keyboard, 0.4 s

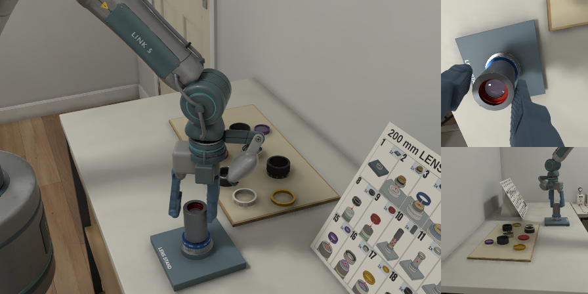R -28 643 790, -1 100 0, 99 1 -10, 53. Base. Camera 757, 0 53 85, 100 0 0

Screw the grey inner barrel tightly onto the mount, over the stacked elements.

> a8 w17 q47
